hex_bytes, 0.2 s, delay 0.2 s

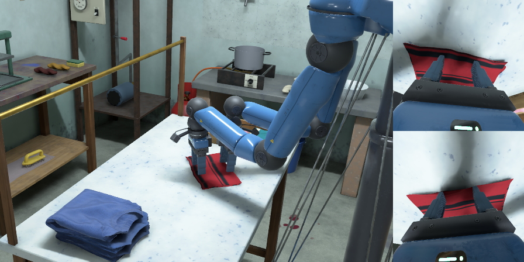R 147 735 1429, -5 100 -1, 26 0 -96, 65. L 43 734 1398, 7 100 2, -26 0 97, 65. Base. Camera 759, 2 39 92, 100 -5 0

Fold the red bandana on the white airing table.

8017FF8418008008005608058018408008008004DF800800800
